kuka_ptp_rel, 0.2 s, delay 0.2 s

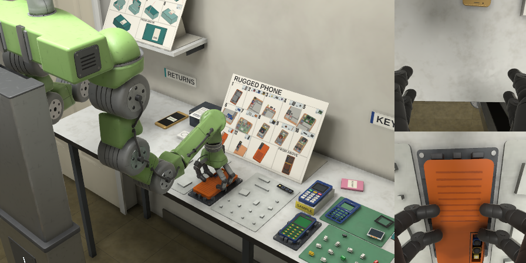R joints -7 -4 30 75 136 126 52, 481 -147 20, 2 0 -100, 0 100 0, 47, tips 19 -32 129, 18 31 129, -18 30 128, -18 -32 129. L joints 19 1 74 31 130 134 -159, 527 357 165, 0 0 -100, 0 -100 0, 126, tips 18 74 147, 18 -74 147, -18 -74 147, -18 74 147. Torso joints 782. Base. Camera -616 -1088 1077, 63 59 -50, 66 -75 -3

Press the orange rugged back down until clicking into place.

R: PTP_REL {A1 -0.11, A2 -1.03, A3 1.97, A4 0.94, A5 -1.91, A6 2.94, A7 -1.77}
R: GRIP(47.2)
R: SET_index({index_x 0.0, index_y 0.2, index_z 1.2})
L: PTP_REL {A1 0.12, A2 -0.59, A3 0.49, A4 0.27, A5 -0.04, A6 0.13, A7 -0.20}
SET_base({forward 0.4, left 0.0, turn_left 0.04})
